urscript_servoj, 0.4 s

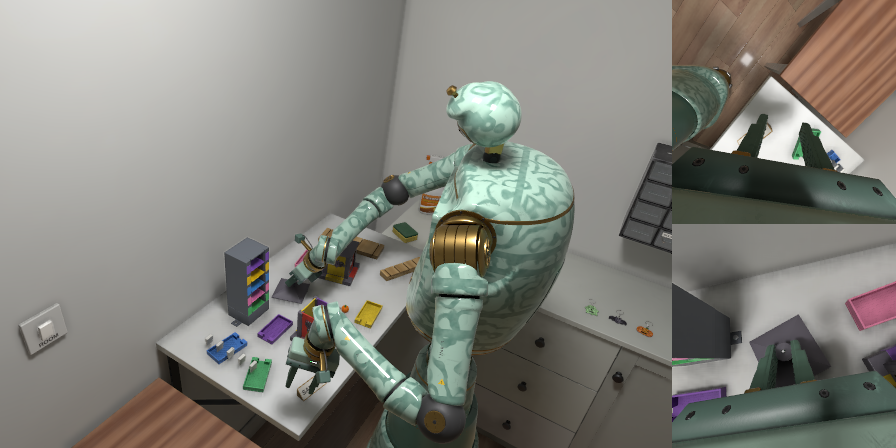R joints 56 11 -95 72 42 -78 114, 523 -55 52, 57 -9 -82, -16 -99 0, 20. L joints -15 37 0 129 63 -115 -13, 304 356 121, 24 11 -96, 92 29 26, 45. Torso joints 499. Base. Camera -2 1086 1082, 27 -79 -54, -93 -37 7
servoj([0.9767, 0.1952, -1.6508, 1.2583, 0.7407, -1.3604, 1.9894]) # right
rq_move(208) # right
servoj([-0.2674, 0.6446, -0.0027, 2.2479, 1.1061, -2.0089, -0.2233]) # left
rq_move(151) # left
set_torso([0.499])
set_base([0.000, 0.000, 0.0000])

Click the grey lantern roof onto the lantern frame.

servoj([1.0072, 0.2211, -1.6539, 1.3290, 0.7881, -1.3999, 1.9918]) # right
rq_move(230) # right
servoj([-0.2684, 0.6434, -0.0041, 2.2455, 1.1015, -2.0045, -0.2263]) # left
set_torso([0.500])
set_base([0.000, 0.000, 0.0002])
